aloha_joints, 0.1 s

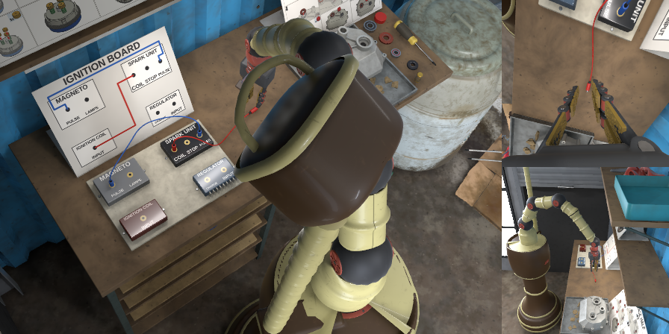R joints -4 31 35 75 -2 38 53, 670 41 121, 2 -2 -100, 74 67 0, 28. Torso joints 370. Base. Camera -270 424 1619, 42 -19 -89, -25 -96 8
[-0.070, 0.544, 0.607, 1.307, -0.028, 0.663, 0.924, 0.21, 0.370, 0.000, 0.000, 0.000]

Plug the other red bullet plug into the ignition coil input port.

[-0.038, 0.645, 0.587, 1.217, -0.041, 0.668, 1.105, 0.21, 0.370, 0.000, 0.000, 0.000]
